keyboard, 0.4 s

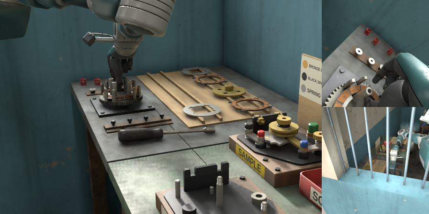R -140 364 1267, -3 99 11, -32 -12 94, 17, tips 15 24 124, 15 70 125, 7 44 70, -10 40 61, -22 39 56. Base. Camera 411, -1 33 94, 100 3 0

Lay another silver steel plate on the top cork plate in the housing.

> r2 w1 middle 0 -1 2 ring 0 0 3 little 1 0 1
